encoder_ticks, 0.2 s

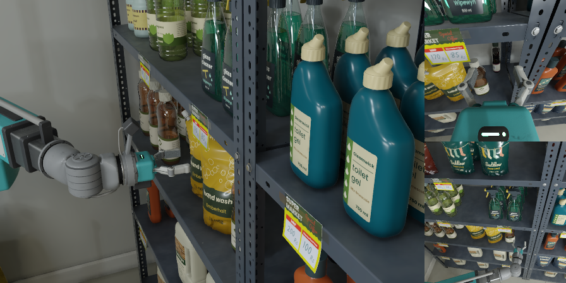R joints 66 41 41 89 -62 90, 469 -529 354, 100 -7 -2, -7 -100 0, 62. Torso joints 752. Camera 195 -1419 828, 32 85 -42, 93 -37 -3
2804,41,41,3058,1337,3077,62,752

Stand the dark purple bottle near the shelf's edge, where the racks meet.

2804,41,41,3071,1337,3071,62,724
